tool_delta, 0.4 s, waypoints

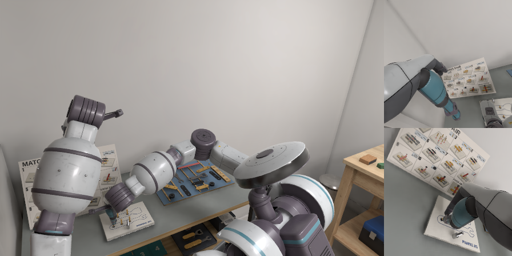R -314 817 865, -4 100 9, -40 -10 91, 0, tips 21 45 153, 25 66 155, 9 55 79. L -366 434 793, -11 97 23, 71 24 -67, 119, tips 22 14 152, 30 -130 154, 6 -130 154. Base. Camera 884, 1 40 92, 100 -3 0

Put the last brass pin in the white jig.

R500501503t502513496i502487495m500500500 L500500500 B500500500
